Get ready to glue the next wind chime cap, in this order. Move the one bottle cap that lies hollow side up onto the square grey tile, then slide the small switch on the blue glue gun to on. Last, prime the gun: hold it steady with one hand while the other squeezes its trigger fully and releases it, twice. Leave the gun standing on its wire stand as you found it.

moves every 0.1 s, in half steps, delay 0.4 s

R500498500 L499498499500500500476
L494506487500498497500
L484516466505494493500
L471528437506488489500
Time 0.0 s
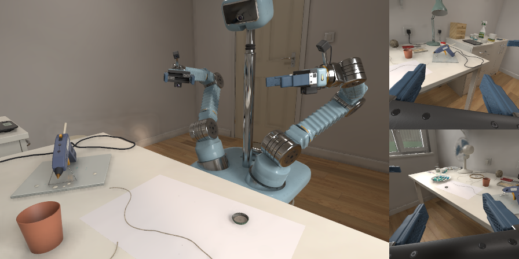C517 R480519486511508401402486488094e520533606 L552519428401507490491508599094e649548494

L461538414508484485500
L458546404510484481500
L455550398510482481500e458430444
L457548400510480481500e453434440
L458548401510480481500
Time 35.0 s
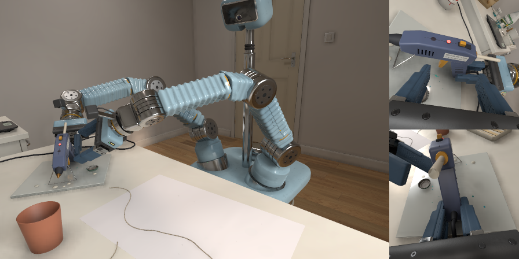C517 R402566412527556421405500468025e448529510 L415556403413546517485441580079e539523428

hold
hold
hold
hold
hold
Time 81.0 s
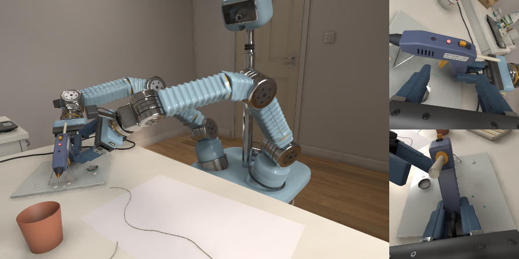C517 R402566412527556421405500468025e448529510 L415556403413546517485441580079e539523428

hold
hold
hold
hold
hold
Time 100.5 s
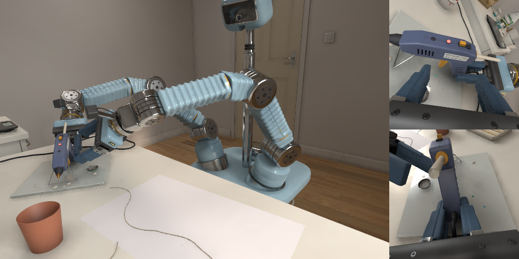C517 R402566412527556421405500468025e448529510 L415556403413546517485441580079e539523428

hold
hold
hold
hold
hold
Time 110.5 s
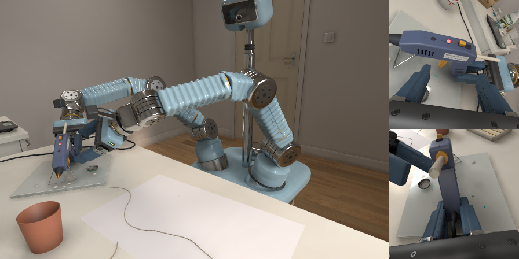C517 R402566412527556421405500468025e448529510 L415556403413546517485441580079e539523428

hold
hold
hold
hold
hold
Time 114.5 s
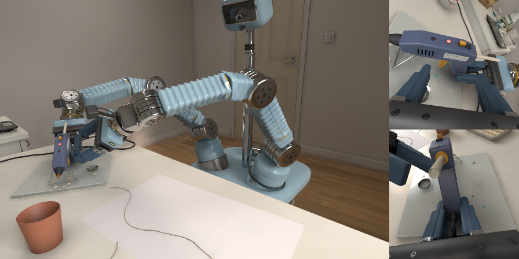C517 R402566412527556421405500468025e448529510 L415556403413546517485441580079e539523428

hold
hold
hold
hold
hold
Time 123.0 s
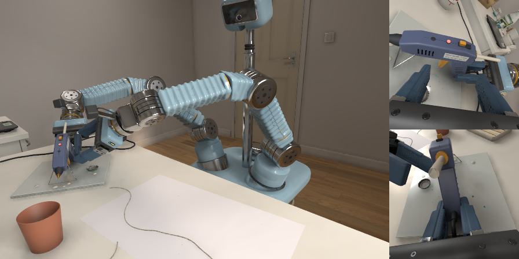C517 R402566412527556421405500468025e448529510 L415556403413546517485441580079e539523428

hold
hold
hold
hold
hold
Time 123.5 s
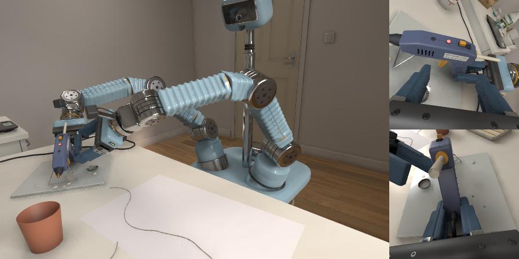C517 R402566412527556421405500468025e448529510 L415556403413546517485441580079e539523428

hold
hold
hold
hold
hold
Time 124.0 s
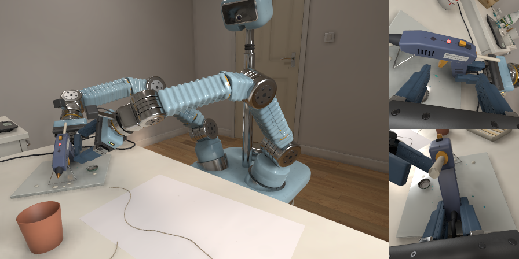C517 R402566412527556421405500468025e448529510 L415556403413546517485441580079e539523428

hold
hold
hold
hold
hold
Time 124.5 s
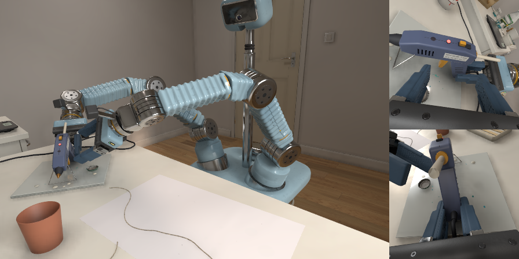C517 R402566412527556421405500468025e448529510 L415556403413546517485441580079e539523428

hold
hold
hold
hold
hold
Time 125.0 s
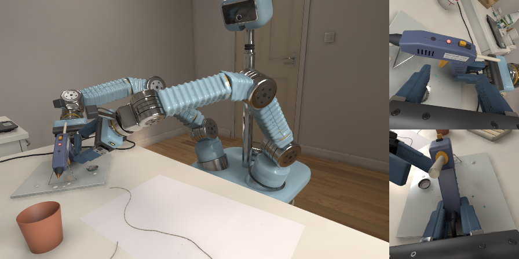C517 R402566412527556421405500468025e448529510 L415556403413546517485441580079e539523428

hold
hold
hold
hold
hold
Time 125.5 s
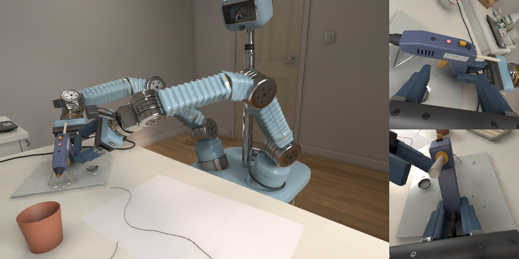C517 R402566412527556421405500468025e448529510 L415556403413546517485441580079e539523428

hold
hold
hold
hold
hold
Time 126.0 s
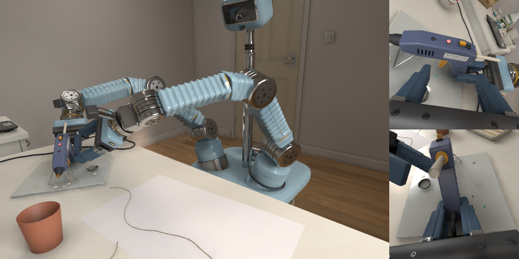C517 R402566412527556421405500468025e448529510 L415556403413546517485441580079e539523428

hold
hold
hold
hold
hold
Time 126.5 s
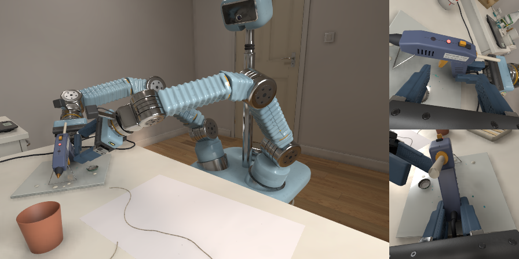C517 R402566412527556421405500468025e448529510 L415556403413546517485441580079e539523428

hold
hold
hold
hold
hold
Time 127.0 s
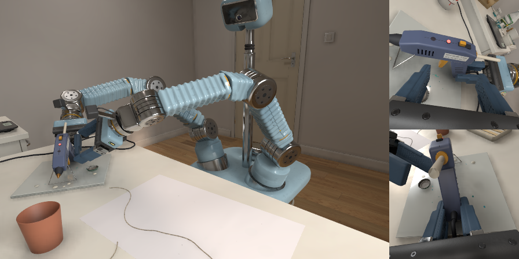C517 R402566412527556421405500468025e448529510 L415556403413546517485441580079e539523428

hold
hold
hold
hold
hold
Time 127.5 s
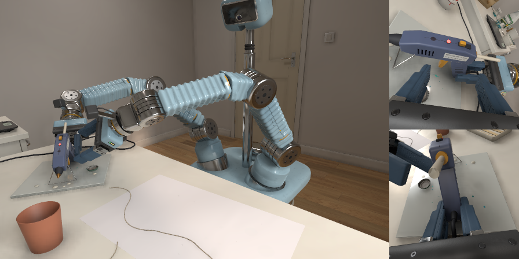C517 R402566412527556421405500468025e448529510 L415556403413546517485441580079e539523428

hold
hold
hold
hold
hold
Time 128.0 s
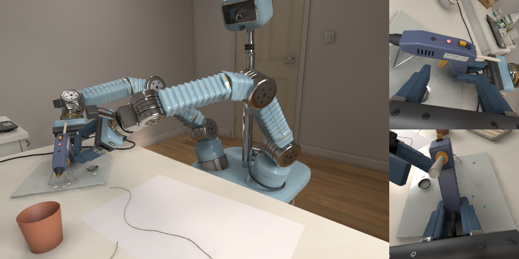C517 R402566412527556421405500468025e448529510 L415556403413546517485441580079e539523428

hold
hold
hold
hold
hold
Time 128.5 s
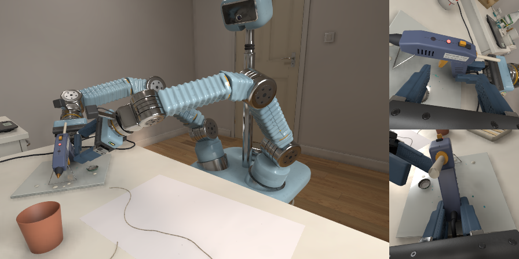C517 R402566412527556421405500468025e448529510 L415556403413546517485441580079e539523428

hold
hold
hold
hold
L486504505
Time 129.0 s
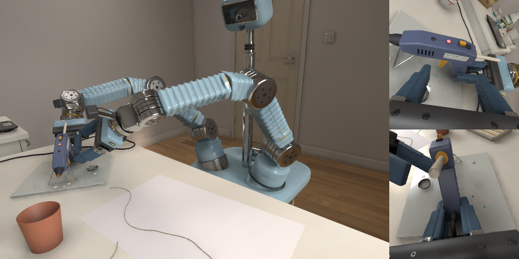C517 R402566412527556421405500468025e448529510 L415556403413546517485441580079e539523428

L471512510
L467516511
L473510505
L477510504
L478510506
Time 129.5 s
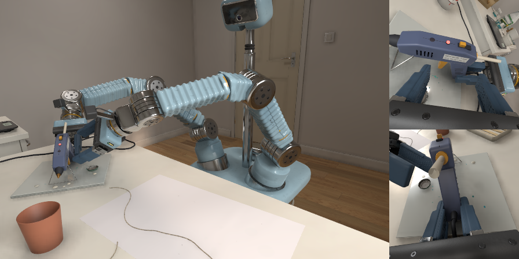C517 R402566412526556421405500468025e448529510 L413556404413546517485441580079e538523428

hold
L497498503
hold
L501496501501500501462
hold
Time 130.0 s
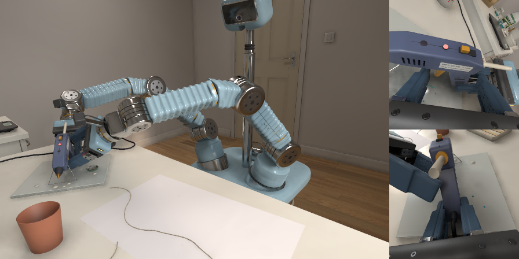C517 R402566412527556421405500468025e448528510 L406560406413546517485441580079e531528428

hold
hold
hold
hold
hold
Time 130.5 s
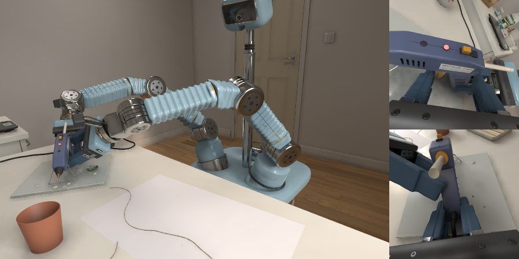C517 R402566412527556421405500468025e448528510 L406561406413545517485441579057e530528428

hold
L503500497496498498529
hold
hold
hold
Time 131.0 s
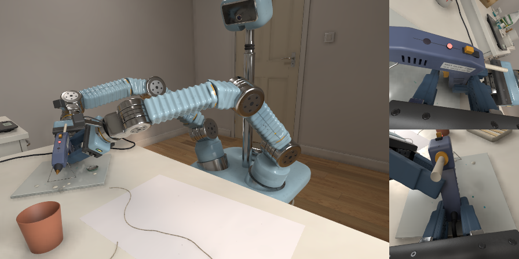C517 R402567412527555421405500468024e448529510 L406560406412544519486439578049e531528428

hold
hold
L503496500500500500462
hold
hold
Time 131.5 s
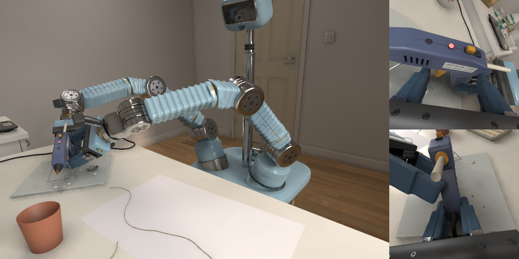C517 R402566412526556421405500468024e448528510 L406560406413545517485441579078e530528428

L501496501
hold
hold
hold
hold
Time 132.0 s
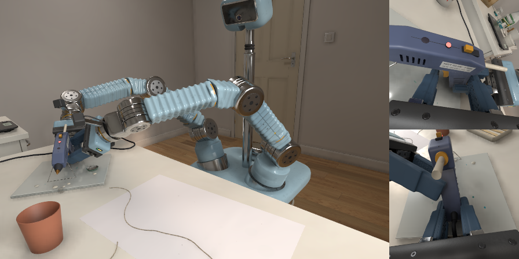C517 R402566412527555421405500468024e448529510 L406560406413545518485440579049e530528429

L504500496496500498529
hold
hold
L501496501
hold
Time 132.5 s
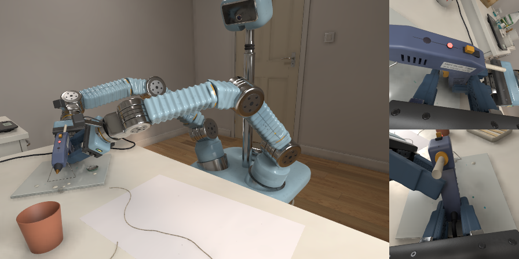C517 R402566412527555421405500468024e448529510 L406560406413545519486439578049e530528428

hold
L511492498
L530482495
L547470490
L556466491
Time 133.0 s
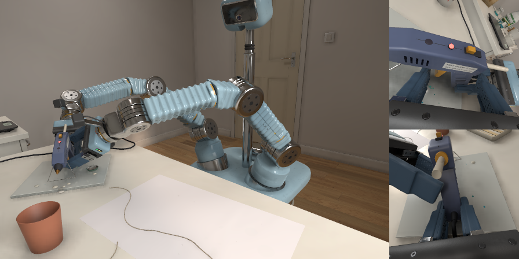C517 R402566412527556421405500468024e448529510 L406560406413546518485441579078e530528428

L557458489
L562442488500500500500
L564428488
L567422489
L561428491
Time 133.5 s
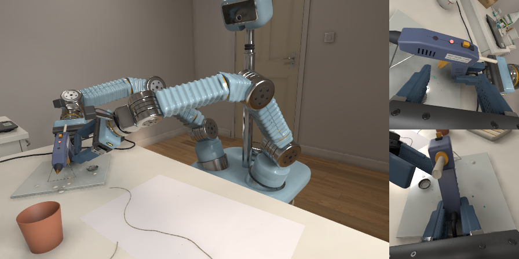C517 R402566412527556421405500468024e448529510 L415555404413546518485441579078e538523428

L547442493
L529462496
L513482499
hold
hold
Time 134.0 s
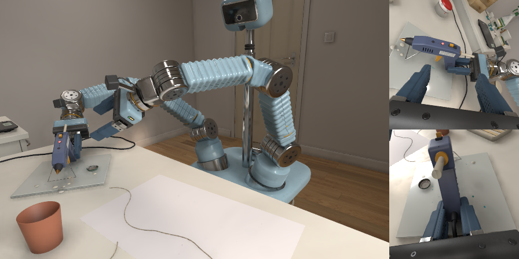C517 R402566412527556421405500468024e448529510 L431538401413545517485441579078e551516431

R501496501501500501500
R501496501503500500500
R503496500504500502500
R503496500504500502500
R503494500504500502500 L503496500
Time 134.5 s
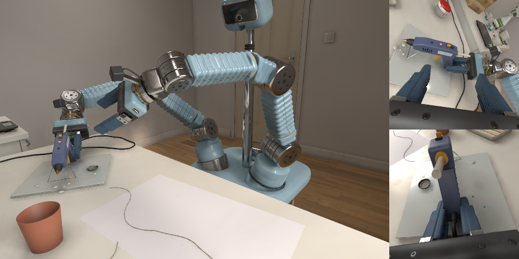C517 R402566412526556422405500468024e448529510 L433535400413546518485441579078e553514432

R500496500
R500496500501500501500
R501496501500500500521
hold
hold
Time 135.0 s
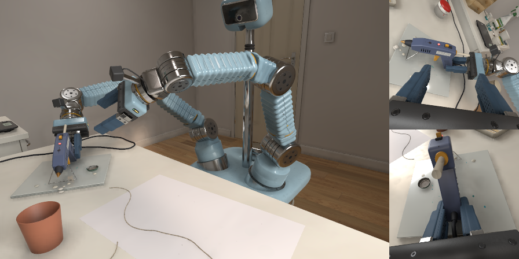C517 R402566412526560424405501468024e449529509 L433535400413546518485441579078e553514432

hold
hold
hold
hold
hold
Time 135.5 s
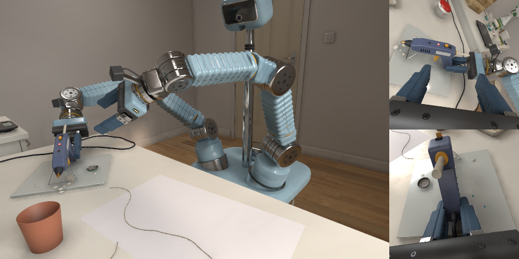C517 R402566412526560424405501468031e449529508 L433535400413546518485441579078e553514432

R495482518500500500511
R489468539501500501535
R488456553
R494454556500500500500
R503444567
